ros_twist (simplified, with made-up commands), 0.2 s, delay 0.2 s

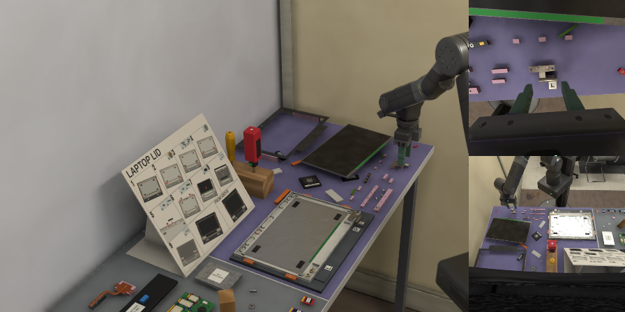R 576 -24 44, 0 0 -100, 63 -77 0, 50. Base. Camera -906 1013 1142, 82 -25 -52, -33 -94 -7

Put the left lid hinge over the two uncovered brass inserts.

twist: {linear: {x: 0.004, y: -0.003, z: -0.036}, angular: {x: 0.00, y: 0.00, z: -0.07}}
gripper: {position: 0.050}
cmd_vel: {linear: {x: 0.000, y: 0.000}, angular: {z: 0.00}}
